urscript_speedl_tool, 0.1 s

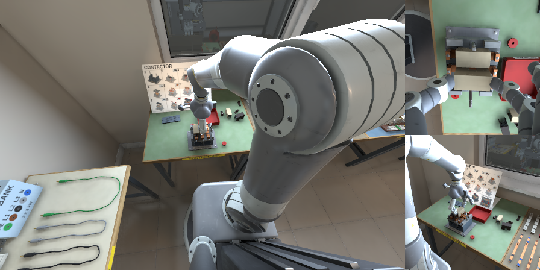R -4 554 443, 0 100 2, -11 -2 99, 54, tips 0 -40 175, 30 95 176, 0 37 178, -30 95 176. Base. Head -3 56. Camera 702, 0 83 56, 100 0 0

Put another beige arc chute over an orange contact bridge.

speedl(in_tool([0.007, 0.000, 0.015, 0.00, 0.00, 0.00]), a=5)
rq_move(189)
set_thumb([0.000, 0.000, 0.000])
set_index([0.000, 0.000, 0.000])
set_middle([0.000, 0.000, 0.000])
set_ring([0.000, 0.000, 0.000])
set_base([0.000, 0.000, 0.00])
set_head([0.00, 0.00])
